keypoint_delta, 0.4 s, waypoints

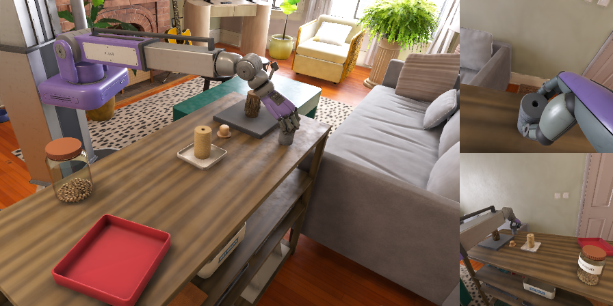R 231 495 930, 32 90 28, 65 0 -76, 44, tips 16 18 122, 21 77 123, 4 76 123, -13 71 119, -28 73 108. Base. Camera 568, 4 56 83, 100 -7 0

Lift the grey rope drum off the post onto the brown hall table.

R501499500497501503503501496t500499500i500501500m500501500r500502500l500502500 B500500500
